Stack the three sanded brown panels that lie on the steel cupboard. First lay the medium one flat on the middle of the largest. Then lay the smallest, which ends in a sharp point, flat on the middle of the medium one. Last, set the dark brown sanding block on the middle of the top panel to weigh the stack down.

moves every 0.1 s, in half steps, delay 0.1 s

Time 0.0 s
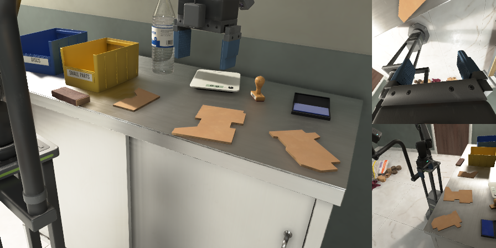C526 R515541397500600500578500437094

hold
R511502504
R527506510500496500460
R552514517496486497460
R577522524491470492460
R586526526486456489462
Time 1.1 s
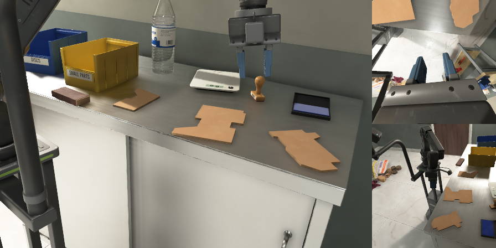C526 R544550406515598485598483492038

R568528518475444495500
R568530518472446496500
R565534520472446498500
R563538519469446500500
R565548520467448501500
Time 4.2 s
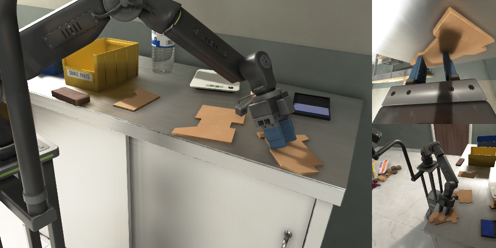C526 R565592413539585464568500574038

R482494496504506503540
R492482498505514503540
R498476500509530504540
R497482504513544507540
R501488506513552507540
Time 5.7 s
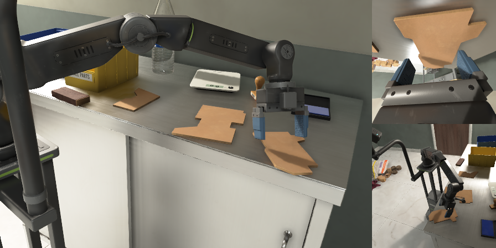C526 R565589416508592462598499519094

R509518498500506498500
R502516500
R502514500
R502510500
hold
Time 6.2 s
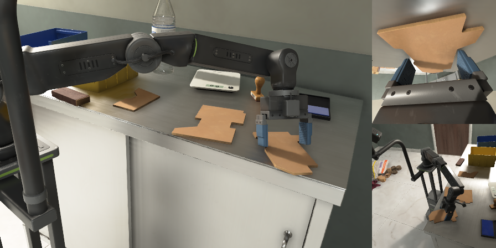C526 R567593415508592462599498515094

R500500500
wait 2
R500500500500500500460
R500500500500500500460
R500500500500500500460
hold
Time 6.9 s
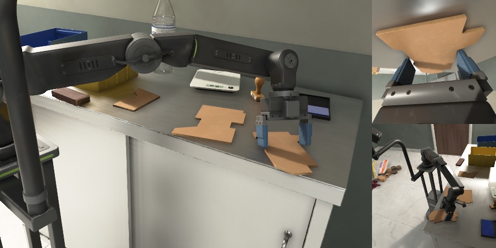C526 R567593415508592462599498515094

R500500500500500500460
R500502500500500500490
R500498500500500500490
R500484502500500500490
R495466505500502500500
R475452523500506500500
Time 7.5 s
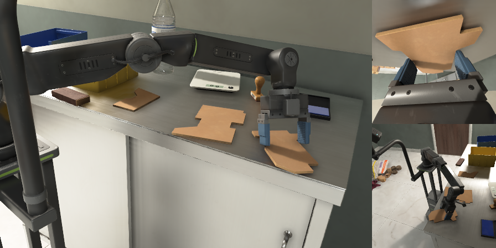C526 R567591415508592462599498515085

R452448543500510500500
R427458564500520500500
R408476579500530500500
R400492587500536502500
R400500589500538502500
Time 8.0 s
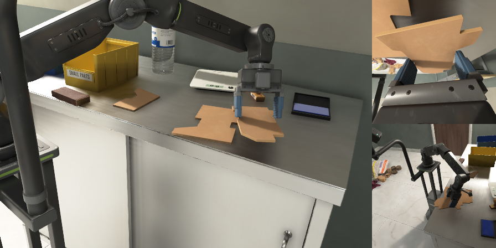C526 R550581431501592461600497498085

R402510586500532500500
R410520577500524500500
R437528556500516502500
R464532533
R485524513
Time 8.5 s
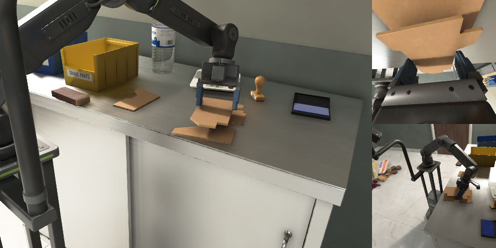C526 R528586449492592461597498475085

hold
hold
hold
R500508500
R500514500
R500516500
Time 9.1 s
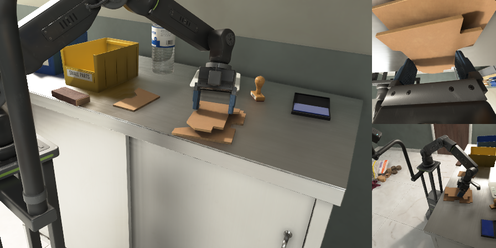C526 R527589450492592462597498475085

R502514502
R502510502
R500504500500500498510
R500502500
hold
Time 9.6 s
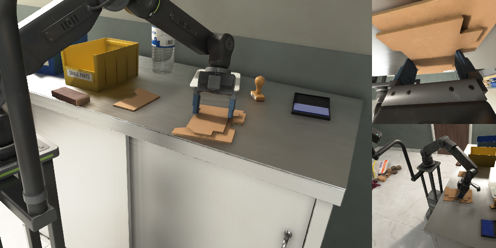C526 R527592450492592462597497475086

hold
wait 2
R498484500
R494464501502500500500
R475442511504502499500
R450434522507504497500
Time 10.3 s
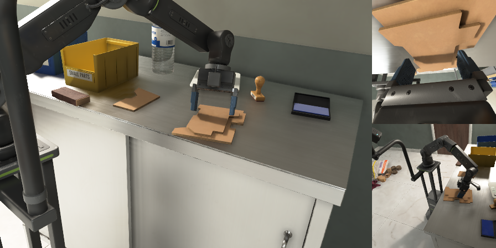C526 R526588451492592462597498475094

R419446536515508495500
R394466547522512492500
R381484553526516491500
R378496554526516491500
R378504554528516492500
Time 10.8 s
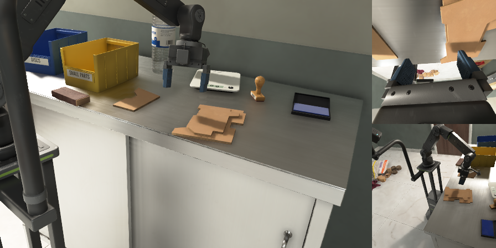C526 R504577461495597477594497466094

R381508553528516494500
R390522548522514494500
R403536543515510497500
R435544527508504500500
R468540514504502501500
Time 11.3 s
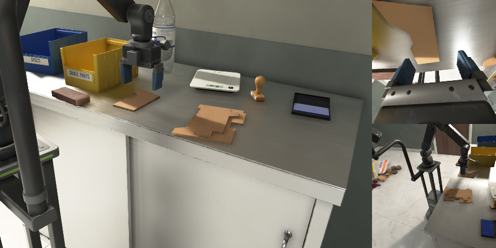C526 R474581474500600498589499454094

R489526504
R498510502
hold
hold
R502514500
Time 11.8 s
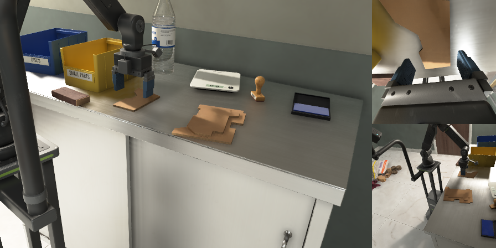C526 R469587475500600500588500453094

R502530500
R500534500
R500528500
R500522500
R500518500
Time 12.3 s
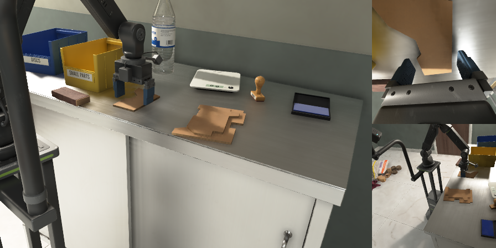C526 R470593475500600500588500453094

hold
hold
hold
R500500500500500500460
R500500500500500500460
R500500500500500500460
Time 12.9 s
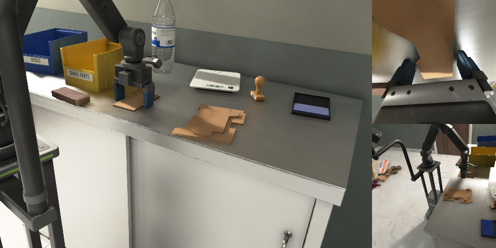C526 R470595475500600500588500453092

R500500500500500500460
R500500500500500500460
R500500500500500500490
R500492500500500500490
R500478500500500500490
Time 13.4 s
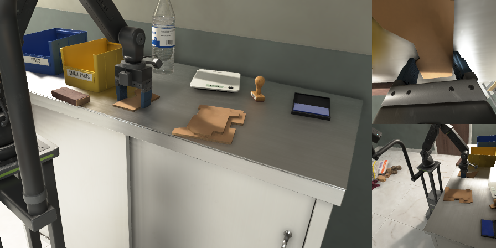C526 R470595475500600500588500453075

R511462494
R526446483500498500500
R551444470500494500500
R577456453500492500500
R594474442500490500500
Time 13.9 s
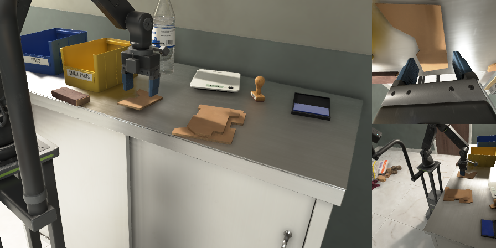C526 R478584471500600500590500456076

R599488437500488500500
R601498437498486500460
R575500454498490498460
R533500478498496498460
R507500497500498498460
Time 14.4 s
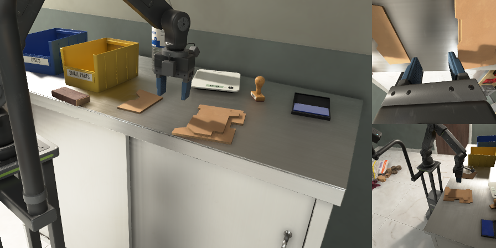C526 R500581457500600500594500465055

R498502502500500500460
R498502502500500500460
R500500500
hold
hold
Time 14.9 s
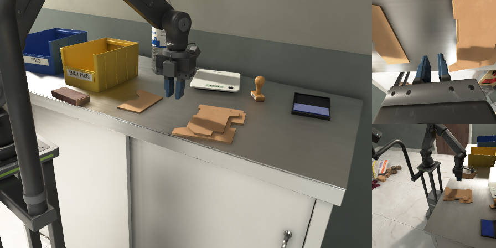C526 R500581456500600500594500465014

hold
hold
R486500509500500500540
R467500520500500500540
R440500534500502500540
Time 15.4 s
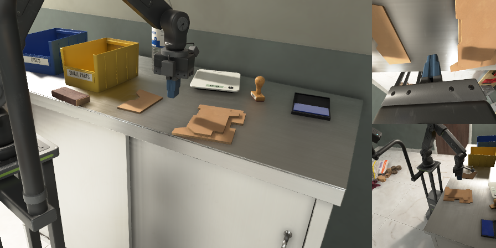C526 R498581458500600500594500465000

R416502548500506500540
R405510556500508500540
R407518552500508500540
R433526539500506500540
R461528522500502500540
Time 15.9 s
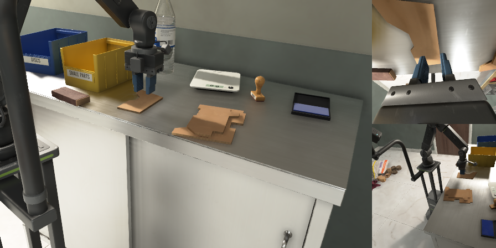C526 R476584470501600500592499460033

R484518509500500502540
R495506503502500502540
R500500500502500500539
R500500500500500500500
hold
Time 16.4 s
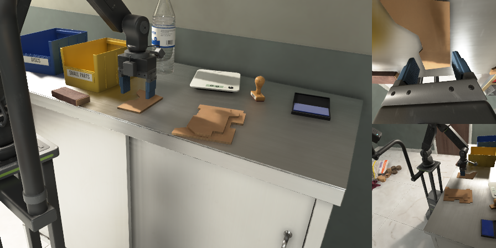C526 R473587472500600500591500460078

hold
hold
R502516498
R502530498
R500534498
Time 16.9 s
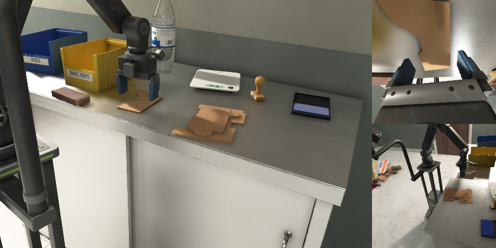C526 R473589472500600500591500460094

R500528500
R500524500
R500518500
hold
hold
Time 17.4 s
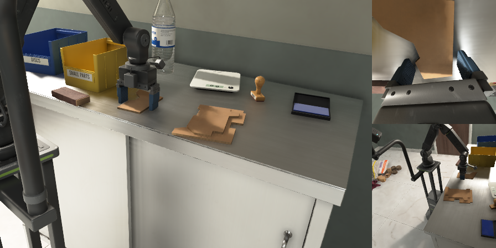C526 R473596472500600500591500460094

hold
R500500500500500500460
R500500500500500500460
R500500500500500500460
R500500500500500500460
R500500500500500500460
R500500500500500500460
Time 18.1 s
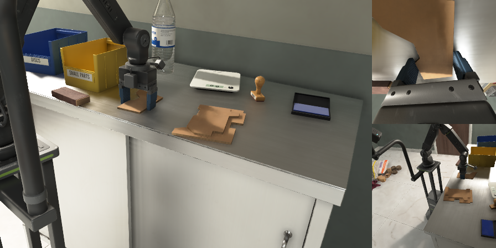C526 R473596472500600500591500460076

R500500500500500500490
R500500500500500500490
R500492500500500500490
R500476500
R514456493
R537440477500498500500
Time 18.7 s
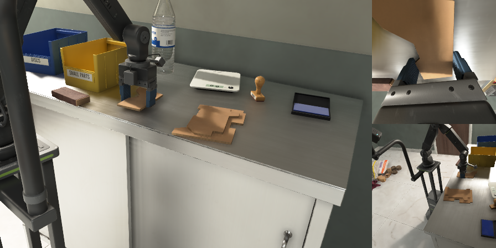C526 R474592472500600500591500460075

R565442461500496500500
R591460446500492500500
R605478438500490500500
R610492435500490500500
R612500434498490498500
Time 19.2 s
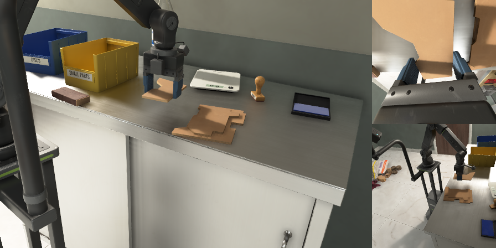C526 R495581459499600501594501465075

R612504432498488498500
R608510435500490498500
R601520439500492500500
R579528453
R549534471
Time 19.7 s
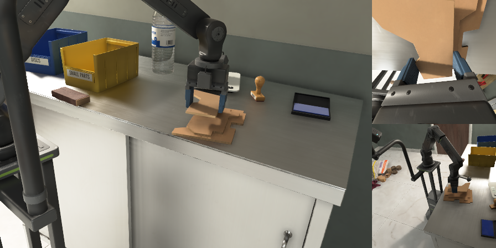C526 R523584442499600500596501474075

R523530488
hold
R502502500
hold
hold
R500508502
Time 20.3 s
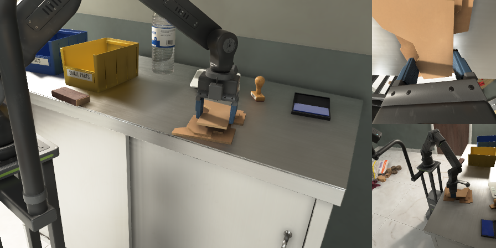C526 R528589440500600500596500474075

R500514500
R500516500
R500514500
R500510500
R500506500500500500519
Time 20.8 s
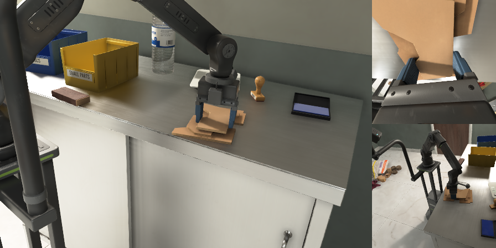C526 R528592440500600500596500474075

hold
hold
hold
hold
hold
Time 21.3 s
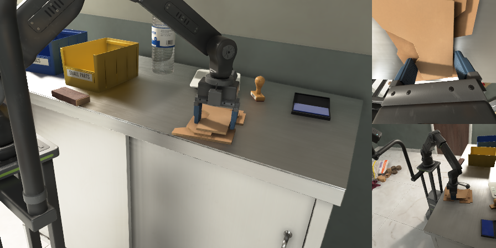C526 R528593440500600500596500474087

hold
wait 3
R500484500
R496468501500498498481
R480446508500496498500
R458436516500492500500
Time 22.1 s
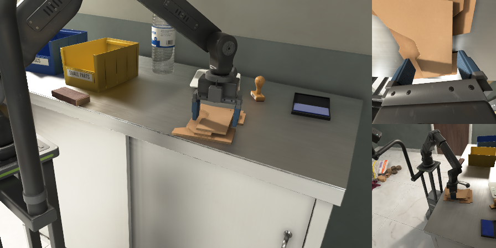C526 R528589440500600500597500474094

R427442528500484500500
R400460536500476502500
R387480542500466502500
R383494543500456500500
R381500542500452500500
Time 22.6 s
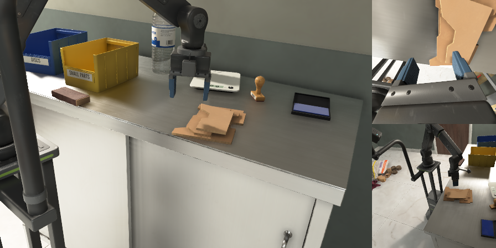C526 R507577447500600500600500492075

R381500542500452502500
R383500543500450502500
R383500543500450500500
R383500543500452500500
R382500545500452502500
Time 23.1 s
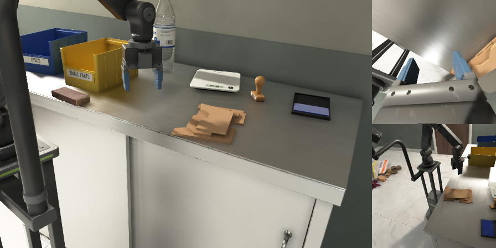C526 R475577458501600500593499536075

R382502545500450502500
R382502545500450502500
R382502545502456502500
R383504543502464500500
R389510542500476500500
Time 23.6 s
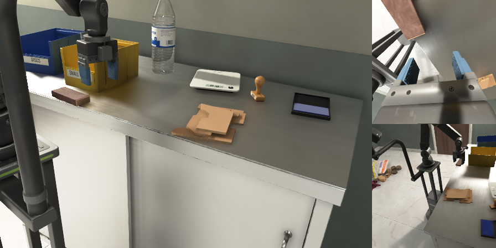C526 R444577470500600500569500573075

R400516538500486502500
R431524528
R460526516502498502500
R482518508
hold
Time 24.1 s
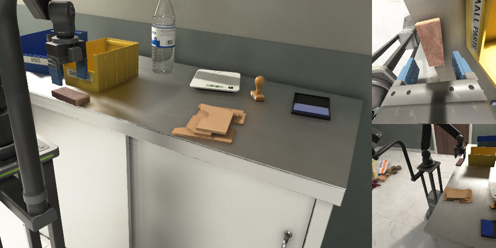C526 R422582477500600500559500581075

R500500502500500500500
hold
R502504500
R502520498
R503538495
R503546496
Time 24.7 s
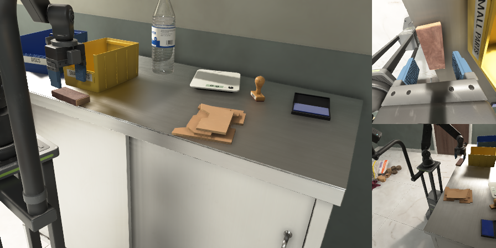C526 R421584478500600500559500581075

R502546498
R500534500
R500522500
R500512500
hold
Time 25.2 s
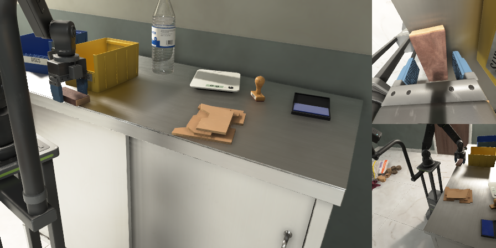C526 R422594477500600500559500581075

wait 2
R500498500500500500460
R500500500500500500460
R500500500500500500460
hold
R500500500500500500460
R500500500500500500460
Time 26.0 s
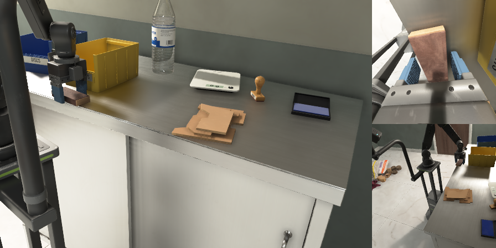C526 R422595477500600500559500581064

R500500500500500500460
R500500500500500500490
R500492500500500500490
R500476500500500500490
R509456498500502500500
